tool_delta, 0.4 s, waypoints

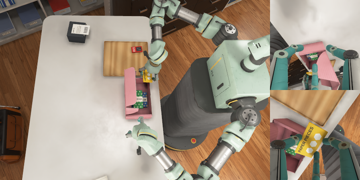R 176 1117 534, -4 100 0, 100 4 2, 59, tips 0 -48 147, 25 18 145, -26 21 146. L 98 1073 191, -8 94 33, -92 6 -38, 72, tips 0 44 146, 38 -22 147, -39 -23 146. Base. Camera 2100, 7 93 36, 100 -8 0

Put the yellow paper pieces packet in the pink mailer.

R380461524499500496485t500514498i496493498m506489497 L501501500t500500501i500500500m500500500 B500500500
